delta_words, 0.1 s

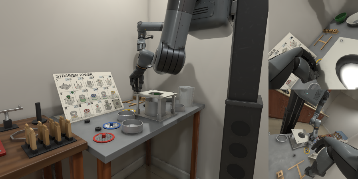R 69 -93 1299, 0 100 0, -15 0 -99, 63, tips 17 7 124, 27 86 125, 6 86 125, -13 40 67. L 21 146 960, 0 100 -2, 52 -1 -85, 22, tips 17 -27 124, 25 -64 124, 6 -66 125, -14 -43 56. Base. Camera 312, 0 15 99, 100 0 0

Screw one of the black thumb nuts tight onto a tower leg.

R right 0 close 1t500500500i500500500m500500500r500500500 L right 2 near 1 tipaway 0 close 15t501488497i500505499m500506498r500500500 B500500500
